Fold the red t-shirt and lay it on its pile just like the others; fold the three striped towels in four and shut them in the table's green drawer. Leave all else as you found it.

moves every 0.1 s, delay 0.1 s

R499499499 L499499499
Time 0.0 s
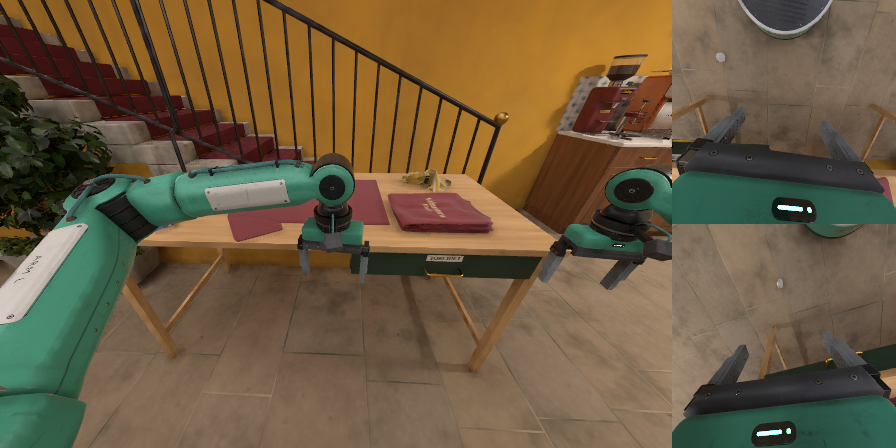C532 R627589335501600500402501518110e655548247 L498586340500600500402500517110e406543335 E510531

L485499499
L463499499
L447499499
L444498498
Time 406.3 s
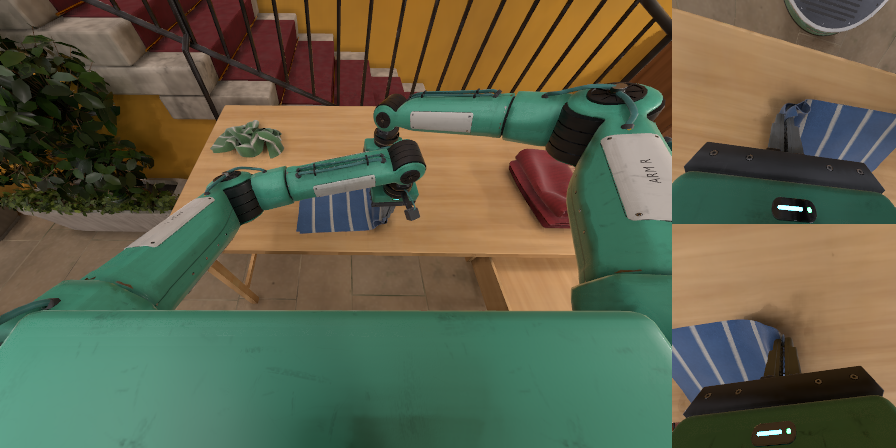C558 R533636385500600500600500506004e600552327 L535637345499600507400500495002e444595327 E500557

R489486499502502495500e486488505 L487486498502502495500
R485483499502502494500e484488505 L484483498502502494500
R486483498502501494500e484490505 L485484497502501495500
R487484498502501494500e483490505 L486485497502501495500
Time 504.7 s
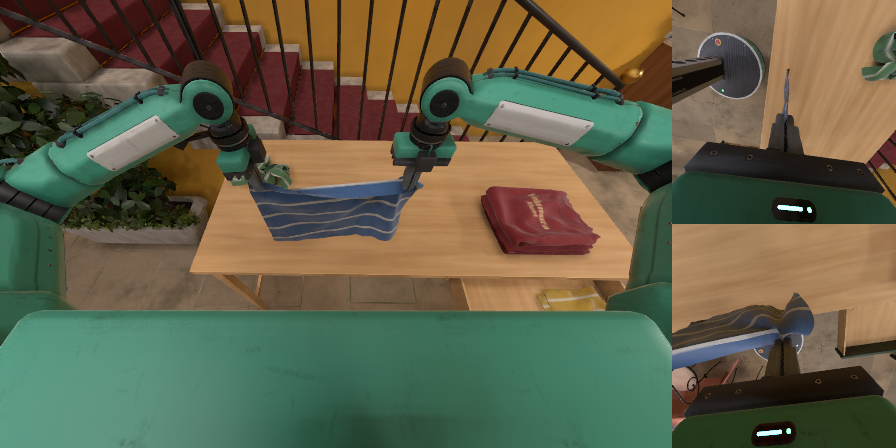C558 R541600340500600500600500498002e629554309 L454601340509600500500500600002e367573306 E500557

hold
hold
hold
hold
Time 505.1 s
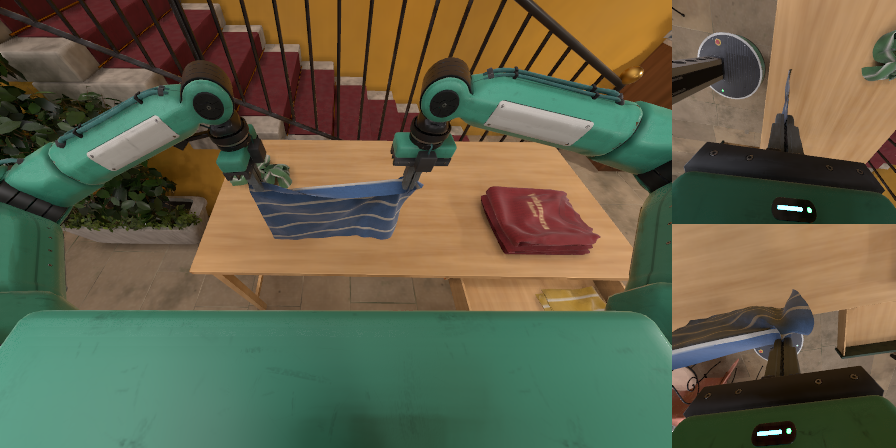C558 R541600340500600500600500498002e629554309 L454601340509600500500500600002e367573306 E500557

hold
hold
hold
hold
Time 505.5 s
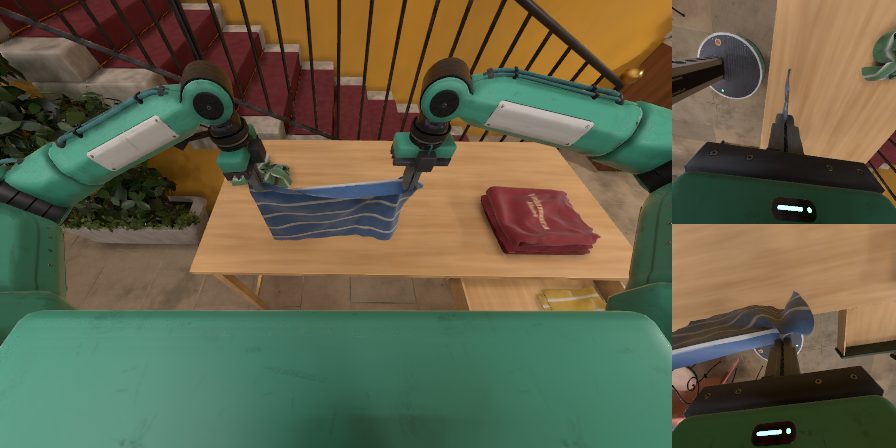C558 R541600340500600500600500498002e629554309 L454601340509600500500500600002e367573306 E500557

hold
hold
hold
hold
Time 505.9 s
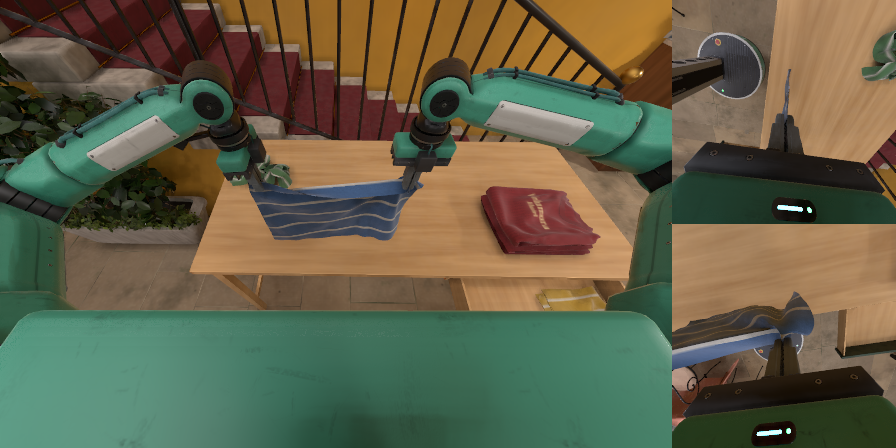C558 R541600340500600500600500498002e629554309 L454601340509600500500500600002e367573306 E500557

hold
hold
hold
R503504484499504499500 L503504484499500500500
R507509470497509499500 L506508469498500500500
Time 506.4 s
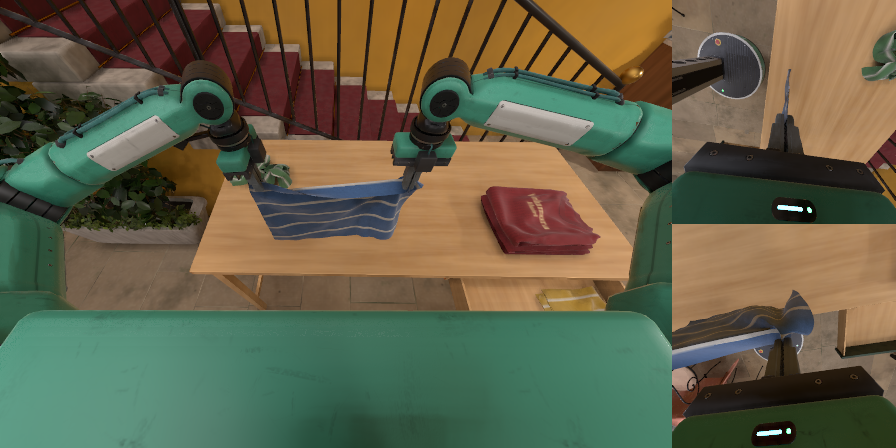C558 R541600339500600500600500498002e629554308 L454601340509600500500500600002e367573305 E500557

R509510464495511499500 L507510463498500500500
R509510464495511499500 L508509464498500500500
R508510465495510499500 L507510465497500501500
R508511466495510499500 L506511466497500501500
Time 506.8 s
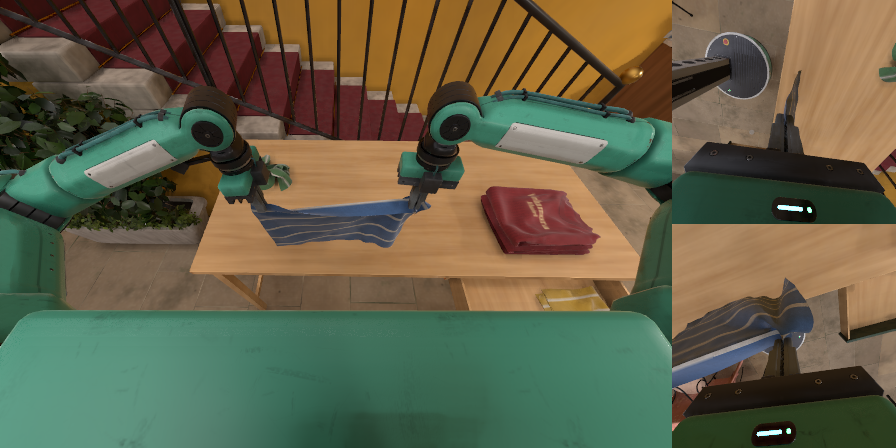C558 R545605325501600494598498482002e635557303 L457606325509600497500503600002e366577304 E500557

R507512470494511499500 L505513470497500500500
R505513472494512498500e506503493 L504514472496500500500
R504514474494512497500e504504495 L503514474495500500500
R504514475494511497500 L502514475495500501500
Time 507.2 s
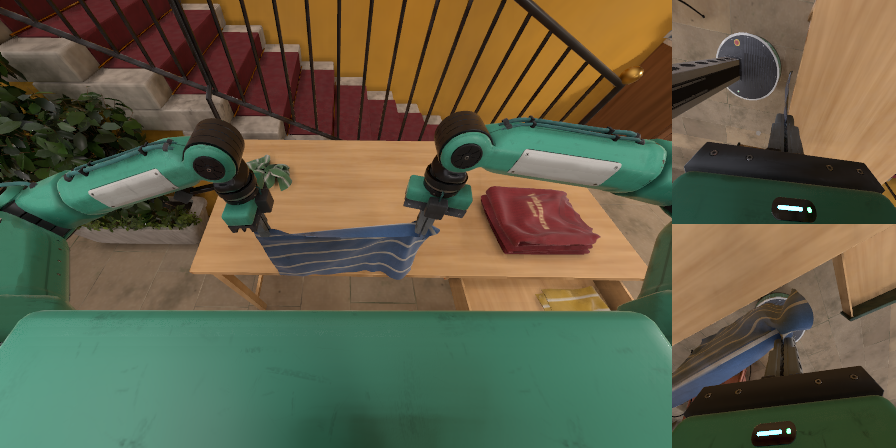C558 R547610313500599486595495468002e637559300 L459610313509599493500507600002e366580303 E500557

R505515475493511498500 L502515475496500501500
R505516476494511498500 L503516476496500501500
R505519484496509498500 L503518484
R505522493498506498500 L503522492498500500500
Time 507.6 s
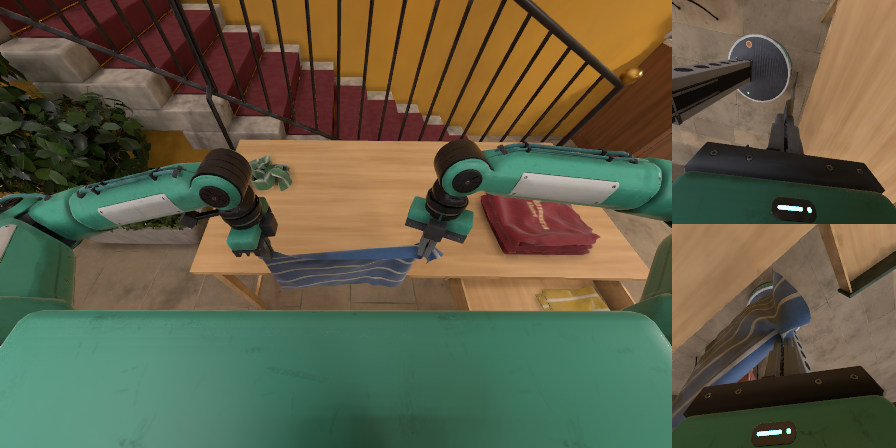C558 R549617303500597477588489454002e640563297 L461618303509599487501513599002e366584301 E500557

R505524497498504498500 L503524497498500500500
R504525498499504498500 L502525499498500501500
R505525498499504498500 L502524498
R504523500499504498500 L502523499499500501500
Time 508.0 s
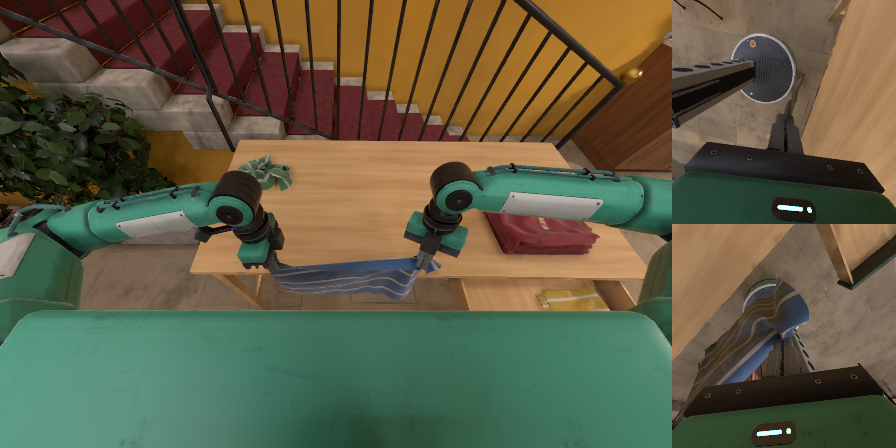C558 R550627301500596474584486448002e641568294 L463628301509598484501516599002e367590299 E500557

R500515507 L498515507
R495507516501501499500 L492507515500500500500
R492503520e490499514 L489503520501500500500
R491502520502500500500 L489503520502500501500
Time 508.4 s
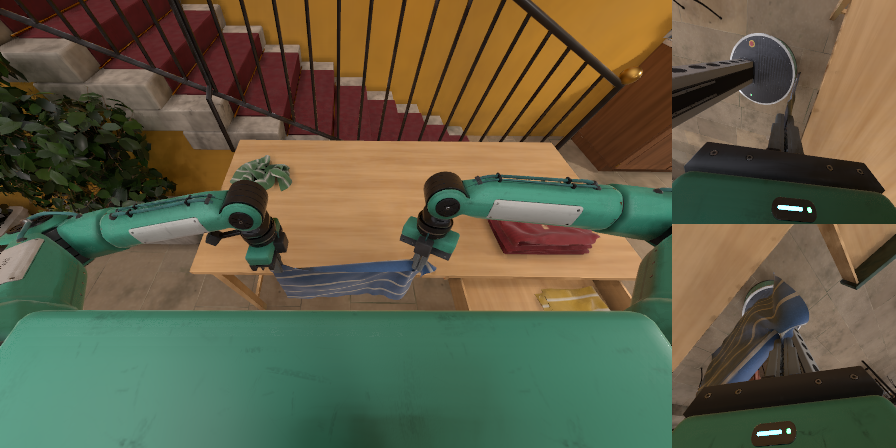C558 R549634305500596473582485445002e638571297 L461635305509598483501517599002e365592297 E500557

R492502520 L490502520
R493502520502500499500 L490502520501500501500
R493502520502500499500 L490502520501500501500
R492502520 L490502520
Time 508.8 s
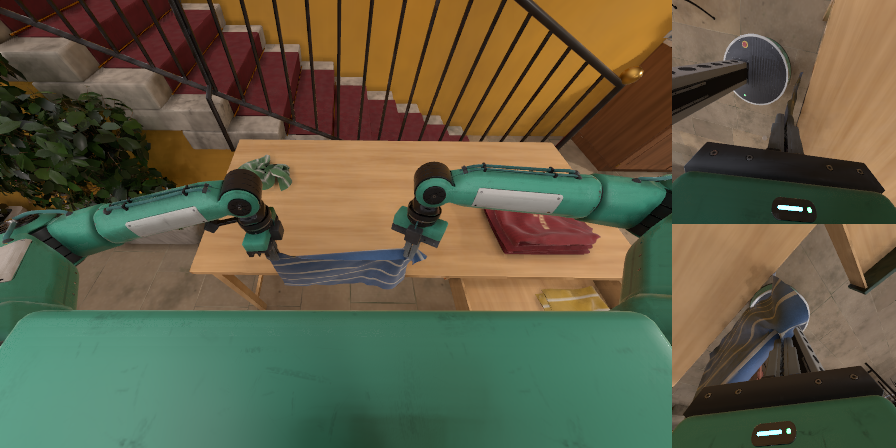C558 R546635312500597474582485445002e635571301 L458636313509598485501515599002e365590296 E500557

R493502519501499500500 L491503518501500500500
R494503517501497500500 L492503517
R495503516501497501500 L492503515
R495503515501497501500 L493503515
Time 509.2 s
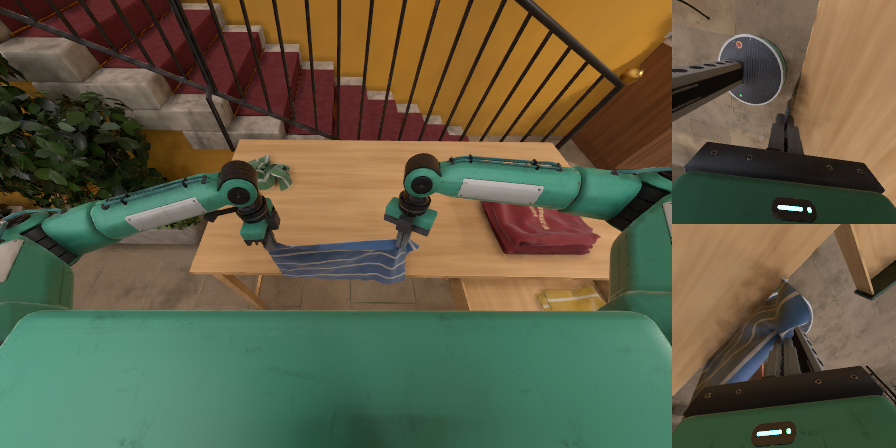C558 R543637320500597475584486447002e631572305 L455637320510598486501514599002e364589295 E500557

R496503515501496500500 L493503516
R496503514500496500500 L493503515e501495504
R497501509 L495501509
L497500503
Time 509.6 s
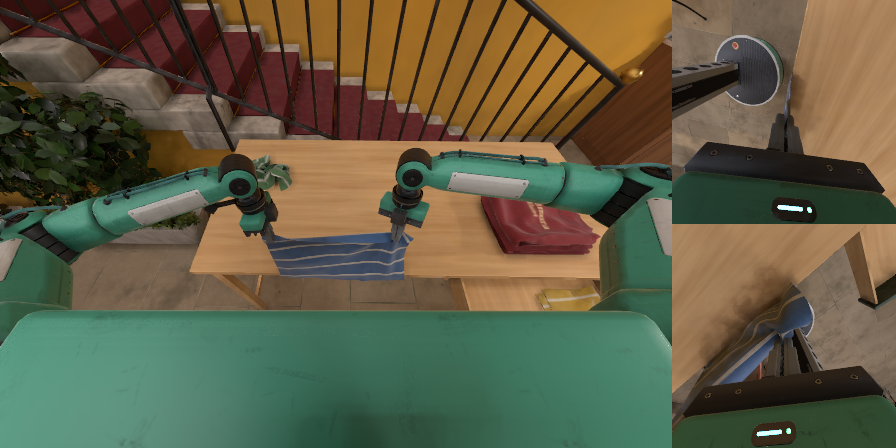C558 R540638327500597476587488452002e627573308 L453639327509599486501514599002e363588296 E500557

R501499500501500500500
hold
hold
hold
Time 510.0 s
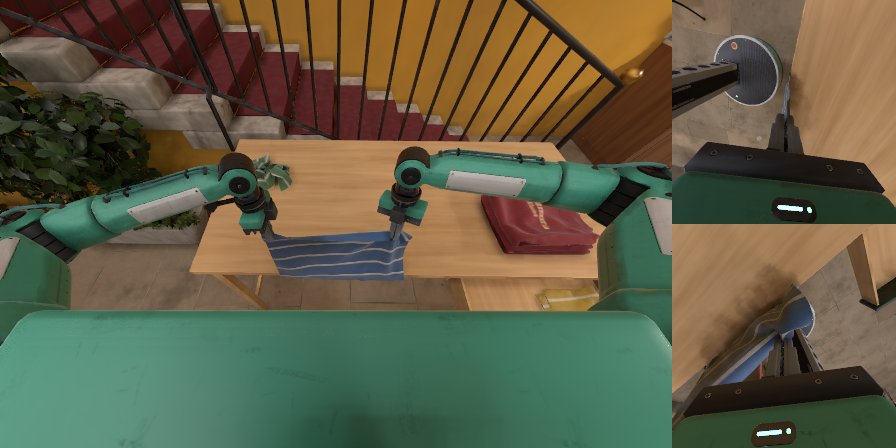C558 R540638328500597476587488452002e627573308 L452639328509599486501514599002e363588296 E500557

hold
hold
hold
hold
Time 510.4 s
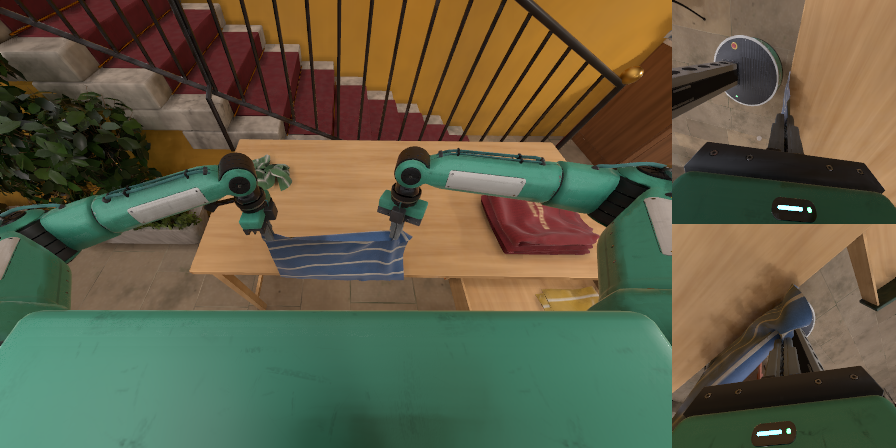C558 R540638327500597476587488452002e627573308 L452639328509599486501514599002e363588296 E500557

hold
hold
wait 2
R501505509500499500500 L498505510
R500510519499497500500e490502508 L498510519499500501500
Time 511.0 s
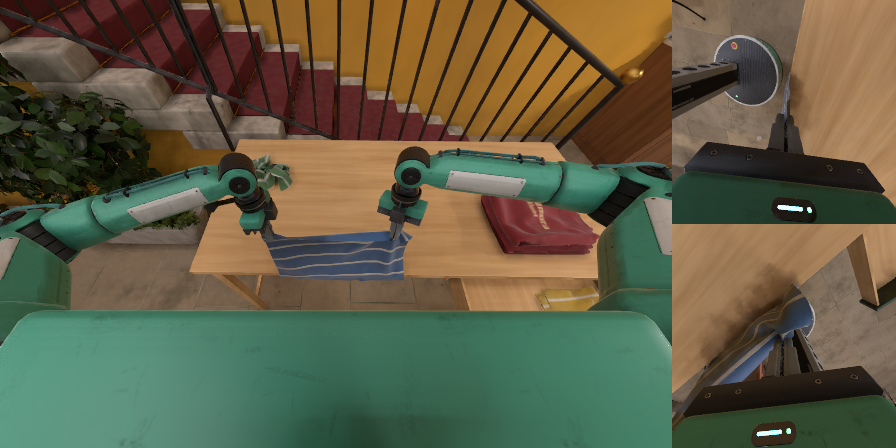C558 R540639329500597476587488452002e626574309 L452640330509599486501514599002e364588296 E500557

R499513524499497500500e488501510 L498512523
R499513524499497500500 L497512524499500501500
R499512523 L497512523
R500511522500497501500 L498512522
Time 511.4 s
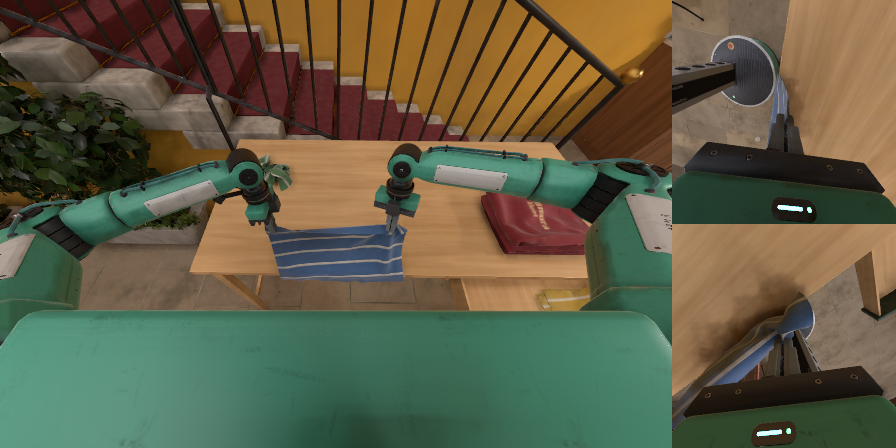C558 R539644338500596473589488456002e622575311 L452645338509598484501516599002e367590298 E500557

R500512523500497501500 L497512523499500501500
R500512523500497500500 L497512523
R499512523500497500500 L498512523499500500500
R499511523499497501500 L498511523498500500500
